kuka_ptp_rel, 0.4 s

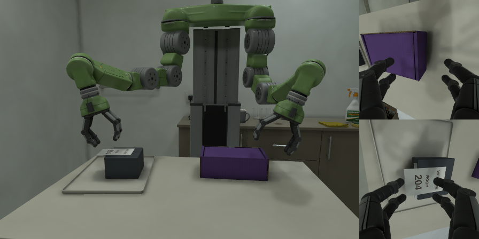R joints 27 20 55 29 135 148 0, 553 -371 125, -2 28 -96, -14 95 28, 56, tips 18 -36 146, 18 36 146, -18 36 147, -18 -36 147. L joints 13 -9 64 58 139 157 17, 499 191 114, 0 -41 -91, 5 91 -41, 97, tips 19 56 147, 18 -57 147, -18 -57 147, -18 57 147. Torso joints 726. Base. Camera 1388 -5 341, -98 -13 -17, -13 99 0

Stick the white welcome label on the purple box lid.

R: PTP_REL {A1 0.37, A2 2.67, A3 -2.22, A4 -1.41, A5 0.00, A6 -0.39, A7 0.64}
R: GRIP(56.0)
L: PTP_REL {A1 2.38, A2 -0.78, A3 0.46, A4 -0.30, A5 -0.17, A6 0.77, A7 -0.93}
L: GRIP(96.7)
